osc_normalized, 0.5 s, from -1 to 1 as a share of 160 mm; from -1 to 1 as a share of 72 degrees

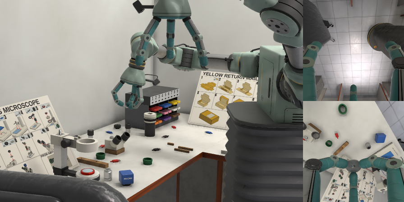R 567 -209 244, 22 7 -97, 23 96 12, 26, tips 0 -21 132, 19 11 132, -18 10 132. L 427 420 505, -1 0 -100, 0 -100 0, 142, tips 0 82 147, 71 -41 147, -71 -41 147. Base. Camera 461 1526 638, 1 -98 -21, -100 -1 2

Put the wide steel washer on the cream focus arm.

[0.000, -0.001, -0.002, 0.000, 0.000, 0.000, 0.84, 0.000, 0.000, 0.000, 0.000, 0.000, 0.000, 0.000, 0.000, 0.000, 0.000, 0.001, -0.001, 0.000, 0.000, 0.000, -1.00, 0.000, 0.000, 0.000, 0.000, 0.000, 0.000, 0.000, 0.000, 0.000, 0.194, -0.093, 0.090]
